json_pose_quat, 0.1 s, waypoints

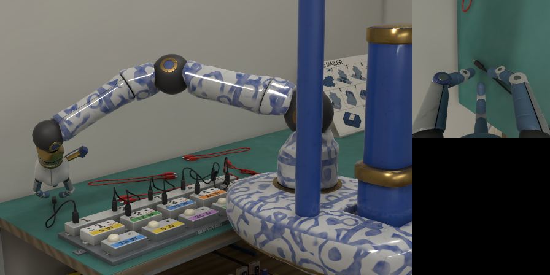R 644 332 50, 57 -34 -75, -61 44 -66, 27, tips 0 -22 146, 19 11 147, -19 10 146. Base. Camera -845 1162 599, 71 -66 -24, -68 -73 -2
{"arm": {"position": [0.644, 0.332, 0.050], "rotation": [0.187, -0.434, 0.828, -0.302], "gripper": 0.027, "thumb": [0.000, -0.022, 0.146], "index": [0.019, 0.011, 0.147], "middle": [-0.019, 0.010, 0.146]}, "base": [0.000, 0.000, 0.000]}

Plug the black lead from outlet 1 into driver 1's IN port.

{"arm": {"position": [0.650, 0.329, 0.044], "rotation": [0.182, -0.457, 0.814, -0.310], "middle": [-0.019, 0.010, 0.147]}}
